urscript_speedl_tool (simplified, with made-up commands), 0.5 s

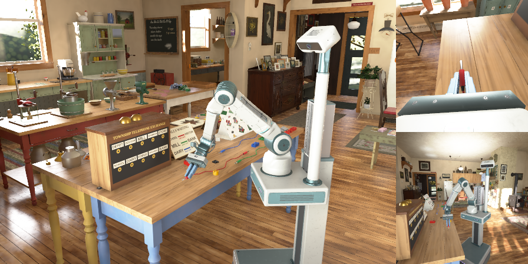R -55 693 1588, -47 66 -58, -78 0 62, 12. Base. Camera 746, 0 27 96, 100 1 0

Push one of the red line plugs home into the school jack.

speedl(in_tool([0.196, 0.031, -0.109, -0.49, 0.12, 0.41]), a=5)
rq_move(255)
set_base([0.000, 0.000, 0.000])
